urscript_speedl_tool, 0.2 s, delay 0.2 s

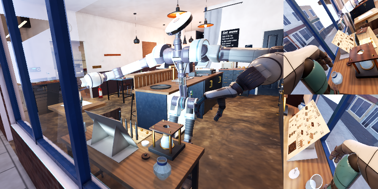R -571 393 1253, 1 100 -3, 16 -3 -99, 86, tips 21 5 153, 33 111 155, 9 111 154. L 316 288 715, -26 96 6, 95 26 -19, 68, tips 21 -14 153, 34 -102 155, 9 -102 154. Base. Camera 1338, -1 22 98, 100 6 0

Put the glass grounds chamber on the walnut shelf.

speedl(in_tool([0.000, -0.001, 0.152, 0.00, 0.00, 0.00]), a=5) # right
rq_move(70) # right
set_thumb([0.000, 0.000, 0.000]) # right
set_index([0.000, 0.000, 0.000]) # right
set_middle([0.000, 0.000, 0.000]) # right
speedl(in_tool([0.000, 0.000, 0.000, 0.00, 0.00, 0.00]), a=5) # left
rq_move(109) # left
set_thumb([0.000, 0.000, 0.000]) # left
set_index([0.000, 0.000, 0.000]) # left
set_middle([0.000, 0.000, 0.000]) # left
set_base([0.000, 0.000, 0.00])
